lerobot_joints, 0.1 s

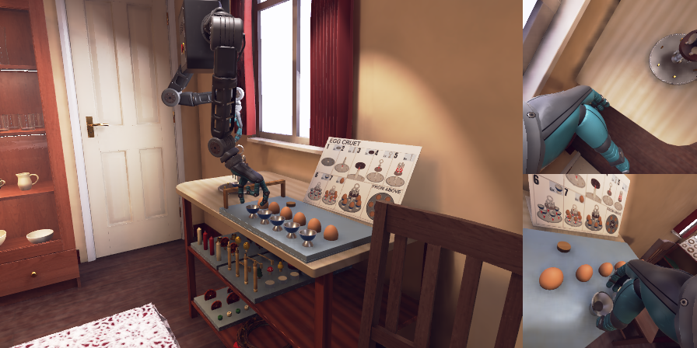R joints -37 78 -56 97 -50 -49 162, 79 -530 83, -1 0 -100, 83 -56 -1, 59, tips 15 10 124, 24 84 126, 6 83 125, -10 40 66. L joints -39 19 -7 138 9 -104 12, 143 241 243, -70 11 -71, -71 5 70, 96, tips 15 12 123, 21 -106 124, 4 -106 125, -13 -107 122. Torso joints 674. Base. Camera -224 -1690 436, 27 94 -21, 96 -28 -1
{"right_j1.pos": -36.8, "right_j2.pos": 78.0, "right_j3.pos": -56.2, "right_j4.pos": 97.5, "right_j5.pos": -49.8, "right_j6.pos": -49.0, "right_j7.pos": 161.8, "right_grip.pos": 61, "right_thumb_x.pos": 15.2, "right_thumb_y.pos": 9.9, "right_thumb_z.pos": 124.5, "right_index_x.pos": 23.8, "right_index_y.pos": 83.5, "right_index_z.pos": 125.7, "right_middle_x.pos": 6.4, "right_middle_y.pos": 83.4, "right_middle_z.pos": 125.3, "right_ring_x.pos": -9.8, "right_ring_y.pos": 40.0, "right_ring_z.pos": 65.6, "left_j1.pos": -38.9, "left_j2.pos": 18.6, "left_j3.pos": -7.2, "left_j4.pos": 137.8, "left_j5.pos": 9.1, "left_j6.pos": -104.1, "left_j7.pos": 12.2, "left_grip.pos": 100, "left_thumb_x.pos": 15.1, "left_thumb_y.pos": 12.0, "left_thumb_z.pos": 123.1, "left_index_x.pos": 21.1, "left_index_y.pos": -105.7, "left_index_z.pos": 124.2, "left_middle_x.pos": 4.0, "left_middle_y.pos": -106.2, "left_middle_z.pos": 125.3, "left_ring_x.pos": -12.5, "left_ring_y.pos": -106.9, "left_ring_z.pos": 121.6, "t1.pos": 674.1, "forward.pos": 0.0, "left.pos": 0.0, "turn_left.pos": 0.0}

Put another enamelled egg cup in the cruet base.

{"right_j1.pos": -35.9, "right_j2.pos": 75.9, "right_j3.pos": -56.0, "right_j4.pos": 95.1, "right_j5.pos": -50.4, "right_j6.pos": -47.7, "right_j7.pos": 161.4, "right_grip.pos": 59, "right_thumb_x.pos": 15.1, "right_thumb_y.pos": 12.8, "right_thumb_z.pos": 124.5, "right_index_x.pos": 23.8, "right_index_y.pos": 81.1, "right_index_z.pos": 125.7, "right_middle_x.pos": 6.4, "right_middle_y.pos": 80.5, "right_middle_z.pos": 125.3, "right_ring_x.pos": -9.8, "right_ring_y.pos": 40.0, "right_ring_z.pos": 65.5, "left_j1.pos": -38.9, "left_j2.pos": 18.6, "left_j3.pos": -7.1, "left_j4.pos": 137.8, "left_j5.pos": 9.2, "left_j6.pos": -104.1, "left_j7.pos": 12.1, "left_grip.pos": 100, "left_thumb_x.pos": 15.0, "left_thumb_y.pos": 11.9, "left_thumb_z.pos": 123.1, "left_index_x.pos": 21.1, "left_index_y.pos": -105.6, "left_index_z.pos": 124.2, "left_middle_x.pos": 4.0, "left_middle_y.pos": -106.2, "left_middle_z.pos": 125.3, "left_ring_x.pos": -12.6, "left_ring_y.pos": -106.9, "left_ring_z.pos": 121.5, "t1.pos": 674.1, "forward.pos": 0.0, "left.pos": 0.0, "turn_left.pos": 0.0}
